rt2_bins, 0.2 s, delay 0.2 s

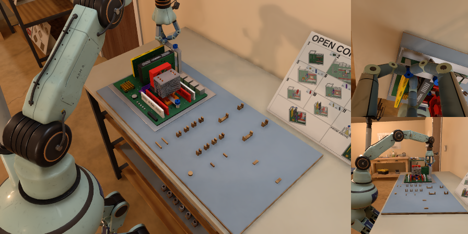R 564 265 126, 0 1 -100, -21 -98 -1, 15, tips 0 -16 132, 14 2 131, -8 14 131. Base. Camera -37 -581 726, 42 56 -71, 78 -63 -4

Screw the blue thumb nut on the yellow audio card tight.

0 128 128 128 128 128 103 255 128 128 128 129 129 129 127 127 128 128 128 128
